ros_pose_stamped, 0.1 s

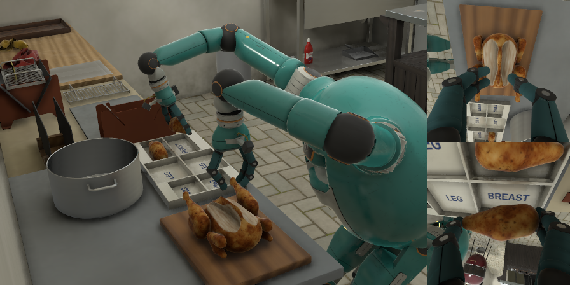R 471 -377 95, -33 9 -94, 21 -96 -17, 121, tips 0 -71 147, 12 68 147, -12 66 147. L 435 203 186, 1 0 -100, 97 24 1, 30, tips 0 24 145, 12 -23 147, -12 -23 147. Base. Camera 682 1290 804, -17 -89 -42, -97 22 -6
right_pose: {position: {x: 0.4707, y: -0.3770, z: 0.0949}, orientation: {x: -0.977, y: -0.121, z: 0.161, w: 0.067}}
right_gripper: {position: 0.1207}
right_thumb: {thumb_x: 0.0000, thumb_y: -0.0709, thumb_z: 0.1470}
right_index: {index_x: 0.0115, index_y: 0.0680, index_z: 0.1472}
right_middle: {middle_x: -0.0115, middle_y: 0.0657, middle_z: 0.1471}
left_pose: {position: {x: 0.4349, y: 0.2029, z: 0.1863}, orientation: {x: 0.616, y: 0.788, z: 0.001, w: 0.005}}
left_gripper: {position: 0.0299}
left_thumb: {thumb_x: 0.0000, thumb_y: 0.0240, thumb_z: 0.1452}
left_index: {index_x: 0.0115, index_y: -0.0230, index_z: 0.1466}
left_middle: {middle_x: -0.0115, middle_y: -0.0230, middle_z: 0.1466}
base: {forward: 0.0000, left: 0.0000, turn_left: 0.000}

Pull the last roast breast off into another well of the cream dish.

right_pose: {position: {x: 0.4707, y: -0.3826, z: 0.0873}, orientation: {x: -0.978, y: -0.107, z: 0.167, w: 0.061}}
right_gripper: {position: 0.1059}
right_thumb: {thumb_x: 0.0000, thumb_y: -0.0379, thumb_z: 0.1522}
right_index: {index_x: 0.0115, index_y: 0.0380, index_z: 0.1514}
right_middle: {middle_x: -0.0115, middle_y: 0.0382, middle_z: 0.1501}
left_pose: {position: {x: 0.4348, y: 0.2032, z: 0.1861}, orientation: {x: 0.616, y: 0.788, z: 0.001, w: 0.005}}
left_gripper: {position: 0.0301}
left_thumb: {thumb_x: 0.0000, thumb_y: 0.0243, thumb_z: 0.1452}
left_index: {index_x: 0.0115, index_y: -0.0230, index_z: 0.1463}
left_middle: {middle_x: -0.0115, middle_y: -0.0230, middle_z: 0.1463}
base: {forward: -0.0001, left: 0.0000, turn_left: 0.000}
